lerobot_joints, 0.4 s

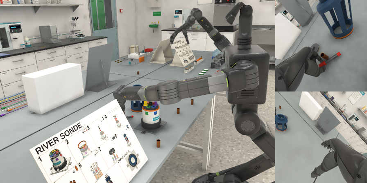R joints 110 82 -59 105 -90 101 -158, 382 -440 386, 0 0 -100, 100 0 0, 96, tips 15 -12 123, 21 106 124, 4 106 125, -13 107 122, -28 104 102. L joints 83 20 -96 47 110 -44 -35, 661 103 15, 0 0 -100, -62 78 0, 4, tips 15 -34 124, 16 -61 125, 6 -45 64, -10 -41 57, -22 -42 52. Torso joints 263. Base. Camera 199 1235 626, 28 -90 -34, -96 -28 -3
{"right_j1.pos": 109.7, "right_j2.pos": 82.4, "right_j3.pos": -58.7, "right_j4.pos": 105.0, "right_j5.pos": -89.8, "right_j6.pos": 100.6, "right_j7.pos": -158.2, "right_grip.pos": 100, "right_thumb_x.pos": 15.0, "right_thumb_y.pos": -12.0, "right_thumb_z.pos": 123.1, "right_index_x.pos": 21.1, "right_index_y.pos": 105.7, "right_index_z.pos": 124.2, "right_middle_x.pos": 4.0, "right_middle_y.pos": 106.2, "right_middle_z.pos": 125.3, "right_ring_x.pos": -12.5, "right_ring_y.pos": 106.7, "right_ring_z.pos": 121.6, "right_little_x.pos": -28.1, "right_little_y.pos": 104.4, "right_little_z.pos": 102.2, "left_j1.pos": 83.3, "left_j2.pos": 20.0, "left_j3.pos": -95.8, "left_j4.pos": 47.3, "left_j5.pos": 109.8, "left_j6.pos": -43.6, "left_j7.pos": -34.6, "left_grip.pos": 4, "left_thumb_x.pos": 15.2, "left_thumb_y.pos": -34.0, "left_thumb_z.pos": 123.9, "left_index_x.pos": 15.7, "left_index_y.pos": -60.9, "left_index_z.pos": 125.3, "left_middle_x.pos": 6.4, "left_middle_y.pos": -44.8, "left_middle_z.pos": 64.2, "left_ring_x.pos": -10.3, "left_ring_y.pos": -41.5, "left_ring_z.pos": 57.4, "left_little_x.pos": -21.8, "left_little_y.pos": -41.6, "left_little_z.pos": 52.0, "t1.pos": 262.6, "forward.pos": 0.0, "left.pos": 0.0, "turn_left.pos": 0.0}

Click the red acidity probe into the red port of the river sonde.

{"right_j1.pos": 109.7, "right_j2.pos": 82.5, "right_j3.pos": -58.7, "right_j4.pos": 105.0, "right_j5.pos": -89.8, "right_j6.pos": 100.7, "right_j7.pos": -158.2, "right_grip.pos": 100, "right_thumb_x.pos": 14.9, "right_thumb_y.pos": -11.9, "right_thumb_z.pos": 123.1, "right_index_x.pos": 21.1, "right_index_y.pos": 105.6, "right_index_z.pos": 124.3, "right_middle_x.pos": 3.9, "right_middle_y.pos": 106.2, "right_middle_z.pos": 125.3, "right_ring_x.pos": -12.6, "right_ring_y.pos": 106.7, "right_ring_z.pos": 121.6, "right_little_x.pos": -28.2, "right_little_y.pos": 104.3, "right_little_z.pos": 102.2, "left_j1.pos": 85.3, "left_j2.pos": 22.5, "left_j3.pos": -96.2, "left_j4.pos": 51.7, "left_j5.pos": 108.7, "left_j6.pos": -44.3, "left_j7.pos": -31.8, "left_grip.pos": 0, "left_thumb_x.pos": 16.2, "left_thumb_y.pos": -43.0, "left_thumb_z.pos": 121.9, "left_index_x.pos": 16.7, "left_index_y.pos": -52.4, "left_index_z.pos": 122.8, "left_middle_x.pos": 6.4, "left_middle_y.pos": -44.9, "left_middle_z.pos": 63.2, "left_ring_x.pos": -10.3, "left_ring_y.pos": -42.9, "left_ring_z.pos": 56.0, "left_little_x.pos": -21.4, "left_little_y.pos": -41.7, "left_little_z.pos": 51.8, "t1.pos": 262.7, "forward.pos": 0.0, "left.pos": -0.2, "turn_left.pos": 0.0}
